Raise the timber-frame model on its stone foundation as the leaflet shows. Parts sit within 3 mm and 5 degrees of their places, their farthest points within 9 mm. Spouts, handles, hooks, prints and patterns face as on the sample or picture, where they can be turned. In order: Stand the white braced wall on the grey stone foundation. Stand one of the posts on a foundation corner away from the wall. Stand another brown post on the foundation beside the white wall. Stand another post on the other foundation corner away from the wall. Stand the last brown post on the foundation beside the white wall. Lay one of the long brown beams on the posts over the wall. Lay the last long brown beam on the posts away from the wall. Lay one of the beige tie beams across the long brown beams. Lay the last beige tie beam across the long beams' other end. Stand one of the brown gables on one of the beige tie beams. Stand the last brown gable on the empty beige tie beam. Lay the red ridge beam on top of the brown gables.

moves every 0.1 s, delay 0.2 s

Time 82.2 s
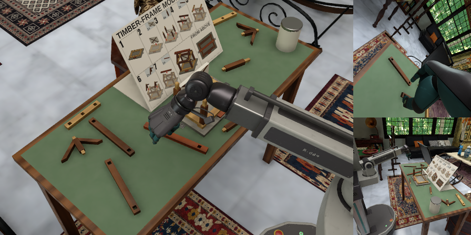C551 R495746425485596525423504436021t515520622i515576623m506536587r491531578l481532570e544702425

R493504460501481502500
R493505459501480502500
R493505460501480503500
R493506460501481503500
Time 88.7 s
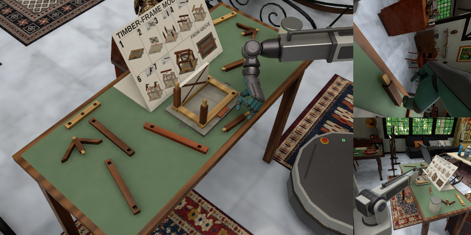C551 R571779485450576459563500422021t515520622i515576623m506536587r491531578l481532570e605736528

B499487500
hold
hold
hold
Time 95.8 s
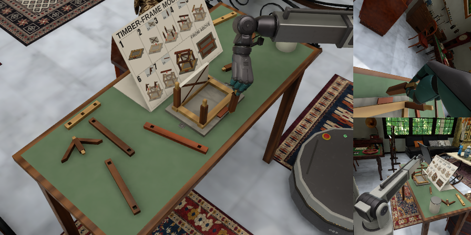C551 R561755490472596499522506403000t515540622i516562622m507533574r492528566l483531558e594706522

R504496517501518500500r499501498
R504496517500519500500
R504496517500518500500
R504496518499518500500
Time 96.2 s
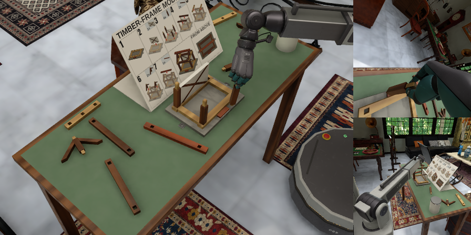C551 R562753498474596508492506401000t515540622i516562622m507532570r492529564l483531556e602705526

R504497518499518500500
R504497518498518501500
R504496518498518501500
R504496519498519501500
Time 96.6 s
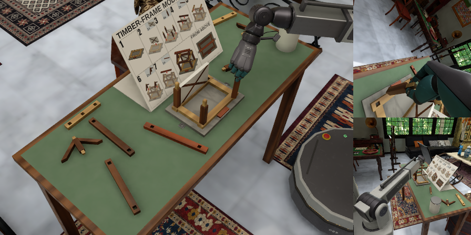C551 R563752504477596512470504405000t515540622i516562622m507532570r492529564l483531556e609705530

R504496518497518502500
R504498517497516502500
R504501516497515502500
R503504513497512501500t503514495
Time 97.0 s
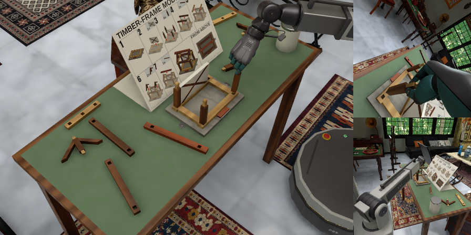C551 R564751512478597514446500416000t515540622i516562622m507532570r492529564l483531556e616705534

R502506509498508501500
R502506505500504501500
R502505503500502501500
hold
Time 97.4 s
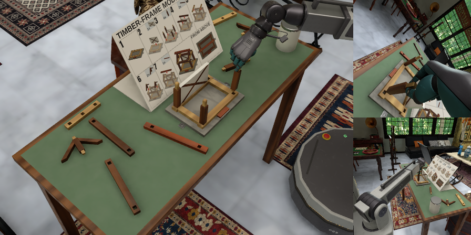C551 R565753516479597514436497423000t516540622i516562622m507532570r492529564l483531556e619707535

R501501501
hold
hold
hold
R501501500501501498500
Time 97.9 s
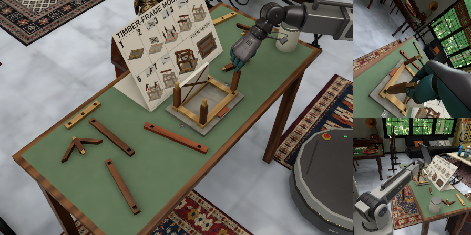C551 R565754516478597514435496424000t516540622i516562622m507532570r492529564l483531556e620708536

R500503500501501496500
R499503499501501496500
R499503500501501497500
R500504500501501498500
R501505501
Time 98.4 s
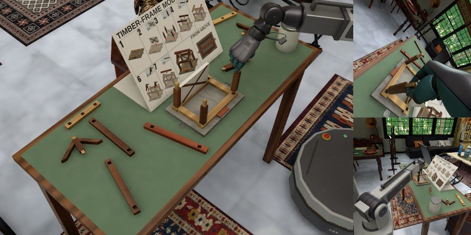C551 R564755515483597515434501425000t516540622i516562622m507532570r492529564l483531556e617708534

R502505501
R502504501
hold
R501501501
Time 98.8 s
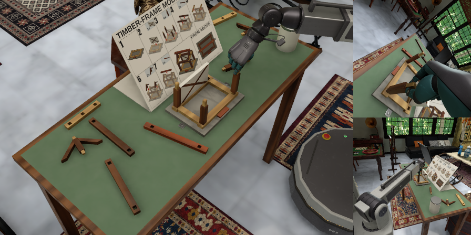C551 R564757515485598516434502425000t516540622i516562622m507532570r492529564l483531556e617709534

Rt502514494i501491498
hold
hold
R501504501500501500500t502519491i502485496l501500501
R501507501500502500500t502521489i502483495
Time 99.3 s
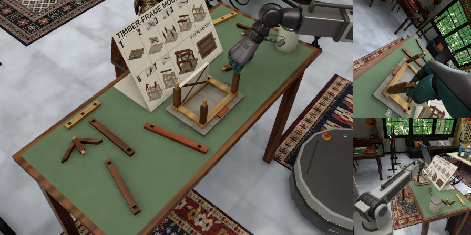C551 R564757515485597516434502425000t516540622i516562622m507532570r492529564l483531556e616709534

R502509501500503500500
R502512501500503500500i503482495
R501514501500503499500t504518491
R501514500500503499500
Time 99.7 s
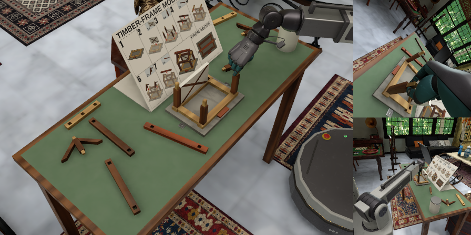C551 R564759515485597516431501427000t515542621i516563622m507532570r492529564l483531557e617711533

R501510500500503500500
Rt503517492i503480494
R501507501
R501505502
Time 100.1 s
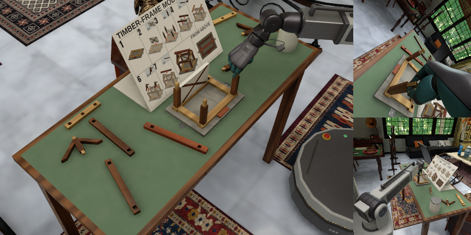C551 R564761515485598517428501430000t514542621i516563622m507532570r492529564l483531557e617713532

R501504502
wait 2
R502505502
R503505502
hold
